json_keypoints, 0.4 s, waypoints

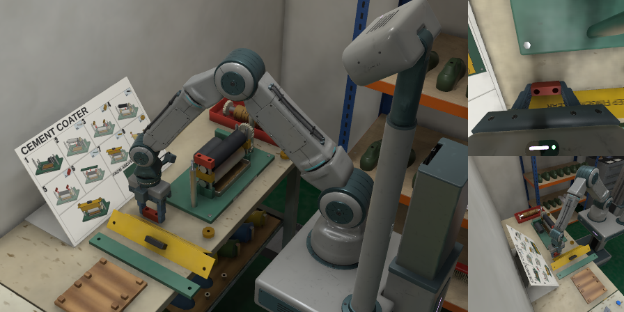R 556 151 17, 0 1 -100, -100 -5 0, 55. Base. Camera -352 1030 1208, 46 -64 -62, -81 -59 1
{"arm": {"points": [556.4, 150.8, 137.1, 593.7, 153.4, 17.0, 518.5, 149.5, 17.2]}, "base": [0.0, 0.0, 0.000]}

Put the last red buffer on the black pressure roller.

{"arm": {"points": [555.0, 143.3, 259.8, 590.5, 145.4, 139.9, 520.2, 141.8, 139.7]}}
